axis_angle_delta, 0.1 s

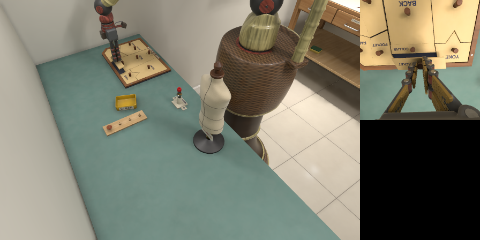R 596 -459 84, 0 1 -100, -8 100 1, 12. Base. Camera 790 725 852, -29 -59 -75, -89 45 -1

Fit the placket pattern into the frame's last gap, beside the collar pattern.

position: 0.0 -1.4 -1.8; rotation: -0.92 0.03 0.39 0.6; gripper: 0.7
base: 0.0 0.0 0.0
